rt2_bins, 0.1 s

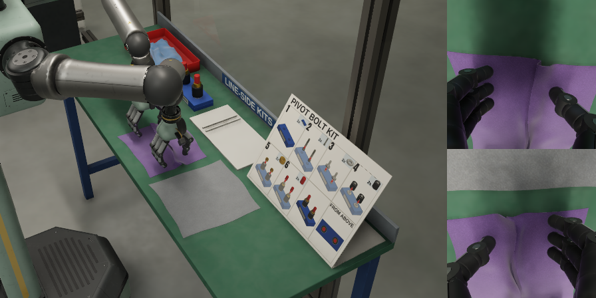R 429 -271 35, -2 0 -100, -100 3 2, 65, tips 0 -42 145, 23 40 147, 0 41 147, -23 41 147. L 430 -88 35, -1 0 -100, 100 -1 -1, 69, tips 0 44 145, 23 -42 146, 0 -43 146, -23 -43 146. Base. Camera -157 -1542 1224, 40 66 -64, 85 -52 0

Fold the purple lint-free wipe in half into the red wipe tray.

0 128 128 128 128 128 128 122 128 128 128 128 128 128 128 128 128 128 128 128 128 128 128 128 128 128 113 128 128 128 128 128 128 128 128 128 128 128 128 128 128 128
